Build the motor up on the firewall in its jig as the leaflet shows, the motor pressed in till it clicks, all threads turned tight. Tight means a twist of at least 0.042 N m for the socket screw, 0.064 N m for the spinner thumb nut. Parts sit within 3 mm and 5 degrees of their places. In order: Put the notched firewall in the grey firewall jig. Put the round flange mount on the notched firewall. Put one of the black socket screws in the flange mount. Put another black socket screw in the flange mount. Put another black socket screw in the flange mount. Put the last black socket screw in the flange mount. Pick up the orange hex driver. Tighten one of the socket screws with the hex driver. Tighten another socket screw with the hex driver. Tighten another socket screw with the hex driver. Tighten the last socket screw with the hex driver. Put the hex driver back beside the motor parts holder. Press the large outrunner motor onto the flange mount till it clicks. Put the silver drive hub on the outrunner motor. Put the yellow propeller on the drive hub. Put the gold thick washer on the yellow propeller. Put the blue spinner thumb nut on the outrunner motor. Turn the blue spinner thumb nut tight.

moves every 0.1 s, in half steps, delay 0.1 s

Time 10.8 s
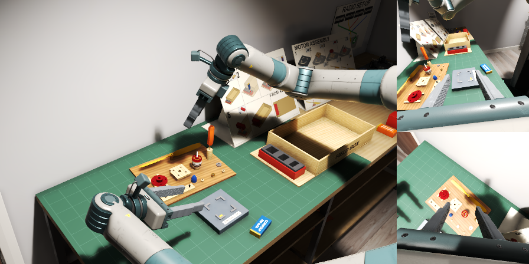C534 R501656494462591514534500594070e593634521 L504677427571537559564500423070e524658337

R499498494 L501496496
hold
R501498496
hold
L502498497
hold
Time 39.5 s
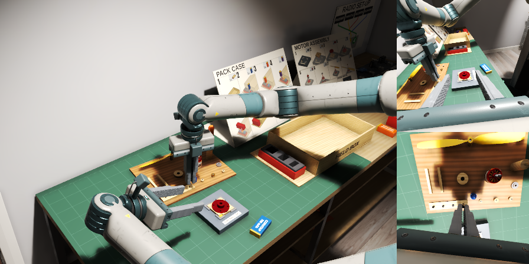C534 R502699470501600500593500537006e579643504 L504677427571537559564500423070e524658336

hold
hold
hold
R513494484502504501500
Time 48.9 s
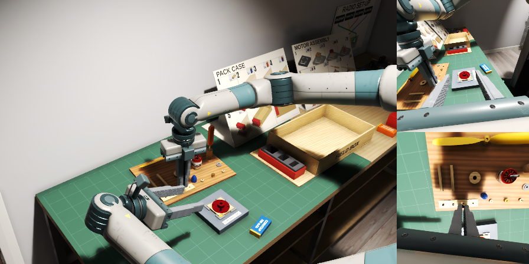C534 R496699465500600499591500541006e572631504 L504677427571537559564500423070e524658336

hold
hold
hold
hold
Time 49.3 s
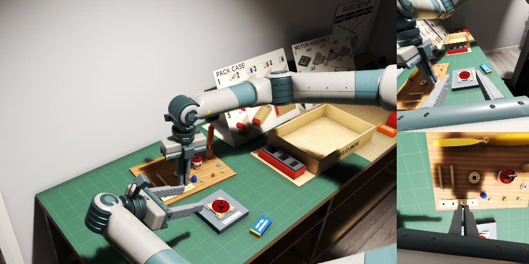C534 R496699465501600499591500541006e572631504 L504677427571537559564500423070e524658336

R511496495502486501500
R522494488502470501500
R539492480500458500500
R552490472500452500500
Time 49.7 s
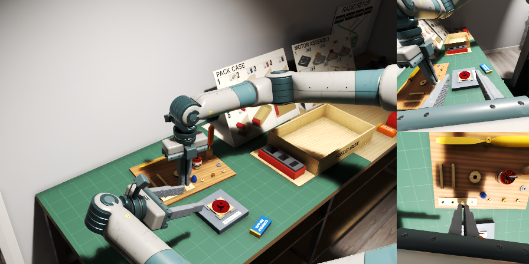C534 R499698464500600500586500551006e573630506 L504677427571537559564500423070e524658336

R564488465498450499500
R569488462498450499500
R573486462498450499500
R574486460498450499500
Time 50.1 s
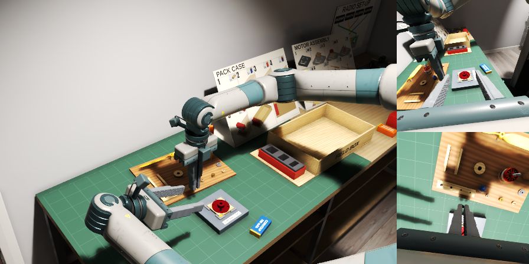C534 R508697459500600500570500572006e577630509 L504677427571537559564500423070e524658336

R574486460500450500500
R575486459500450500500
R575488459500450500500
R574488460499450497500
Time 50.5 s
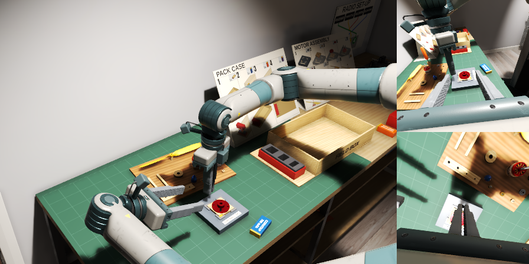C534 R519695452499600500548500588006e580630512 L504677427571537559564500423070e524658336

R570488463499450497500
R566488465499450497500
R557488468498448499500
R548492474498452499500
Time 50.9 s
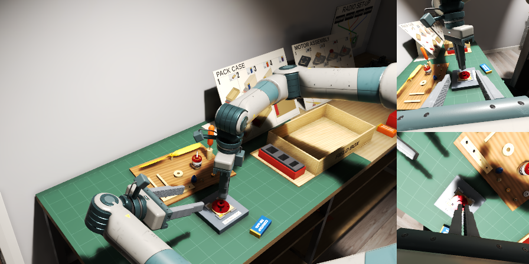C534 R530693446500600500520500598006e581630514 L504677427571537559564500423070e524658336

R531502482500464500500e501496503
R518512491
R508516496
R504516498
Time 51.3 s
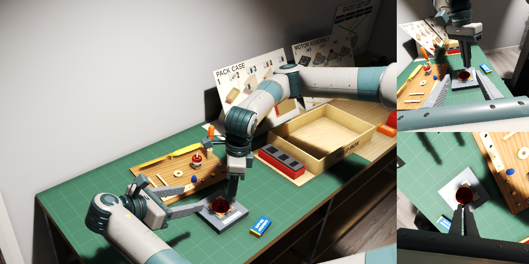C534 R533695445500600500508500600006e581630514 L504677427571537559564500423070e524658336

hold
hold
hold
hold
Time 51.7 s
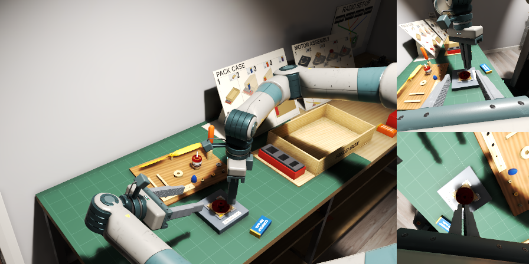C534 R533696445500600500508500600006e582630514 L504677427571537559564500423070e524658336

R500502500
R497506501
R497510501
R498512499
R500512500
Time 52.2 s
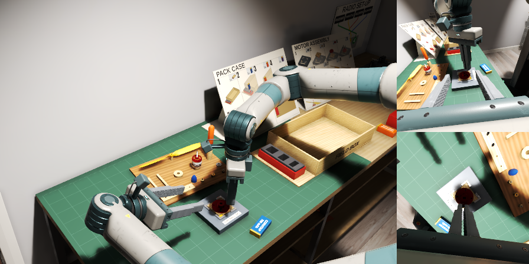C534 R532698445500600500508500600006e582631514 L504677427571537559564500423070e524658336

R501510498
R501508498
R501508498
R501508498
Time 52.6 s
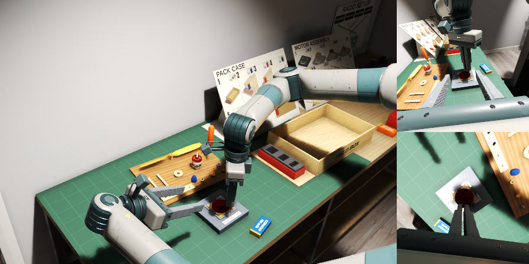C534 R532699445500600500508500600006e582632513 L504677427571537559564500423070e524658336

R500508500
R500508500
R502508501
R503506499
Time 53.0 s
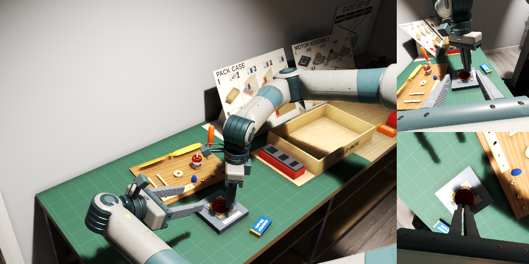C534 R532700445500600500508500600006e582632513 L504677427571537559564500423070e524658336

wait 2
R503502499
R504500501
hold
R503500502
hold
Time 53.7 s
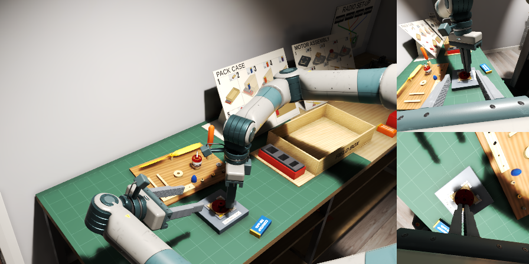C534 R532700445500600500508500600006e582632514 L504677427571537559564500423070e524658336

hold
R502500501
hold
R501498498
R502498497
hold
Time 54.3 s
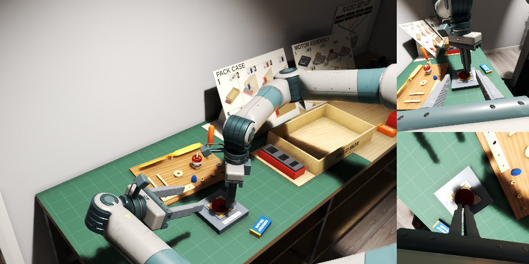C534 R532701445500600500508500600006e582633514 L504677427571537559564500423070e524658336

hold
hold
R503498499
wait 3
R501500498
R501502498
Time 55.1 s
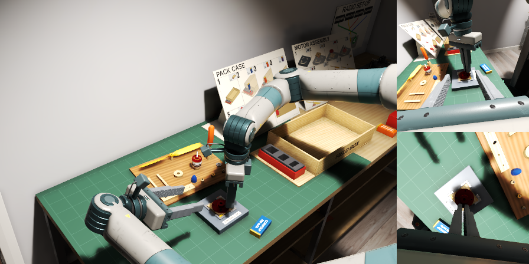C534 R532701445500600500508500600006e582633514 L504677427571537559564500423070e524658336

hold
R501502498
hold
hold
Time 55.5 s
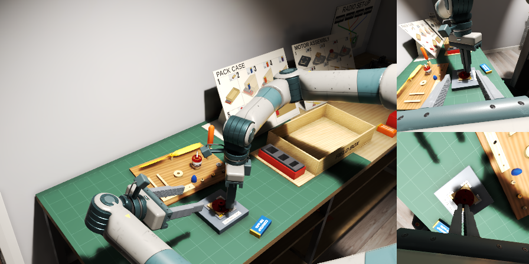C534 R532701445500600500508500600005e582633513 L504677427571537559564500423070e524658336

R503500499
hold
R504502501
hold
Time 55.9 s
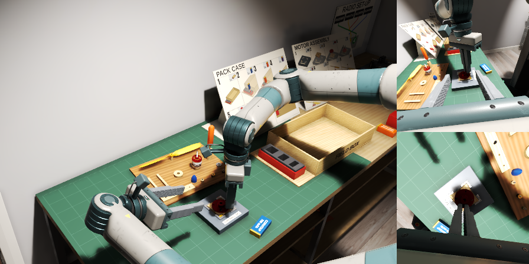C534 R532701445500600500508500600005e582633513 L504677427571537559564500423070e524658336

hold
hold
R502502501500500500510
hold
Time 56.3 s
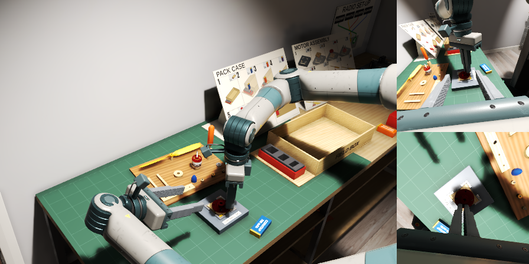C534 R532701445500600500508500600005e583633514 L504677427571537559564500423070e524658336

hold
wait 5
R501496498
hold
hold
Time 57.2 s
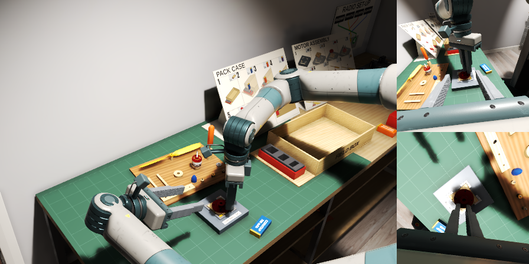C534 R532702446500600500508500600015e583633514 L504677427571537559564500423070e524658336

R501494498
R501490498
R501484498
R501480498
